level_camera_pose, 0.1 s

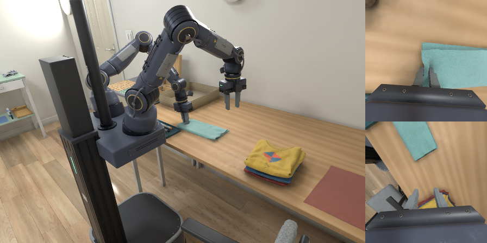R 189 430 1000, 0 100 0, 91 0 40, 39. L -31 626 1271, 11 99 -10, 71 -15 -68, 13. Base. Camera 1423, -4 44 90, 100 8 0
R547607500500600500591500540039 L492657568511599490571485432013 B500500500

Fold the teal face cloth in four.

L492657568510599490571486432011
